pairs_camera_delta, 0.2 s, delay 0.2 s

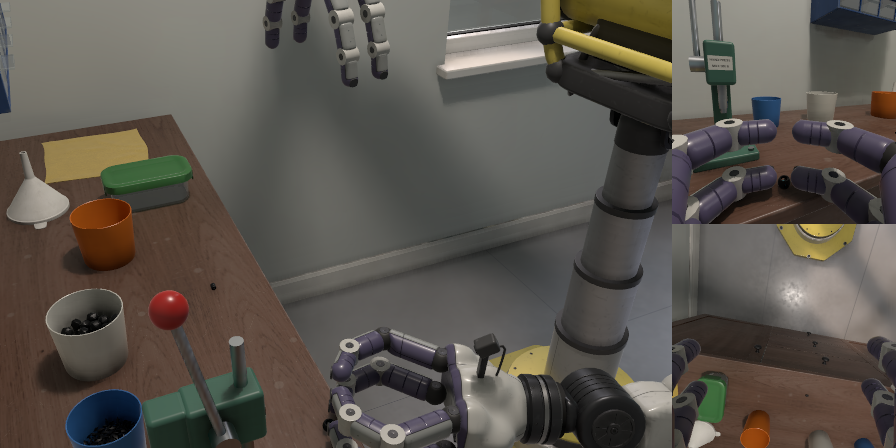R -22 -292 1100, 0 85 53, 58 44 -69, 202, tips 29 -117 235, 29 116 235, -29 116 235, -29 -116 235. L -10 217 807, -100 -4 -2, 1 -53 85, 16, tips 29 21 210, 29 -21 210, -29 -20 211, -29 21 210. Camera 1468, 0 -85 -53

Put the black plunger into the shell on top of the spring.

R: position x=+0 y=+0 z=+0 | L: position x=+3 y=-23 z=-14 rotation rx=+0.1 ry=+0.9 rz=-1.5 grip=+1 thumb thumb_x=+0 thumb_y=+1 thumb_z=+1 index index_x=+0 index_y=+0 index_z=+0 middle middle_x=+0 middle_y=+0 middle_z=+0 ring ring_x=+0 ring_y=-1 ring_z=+0
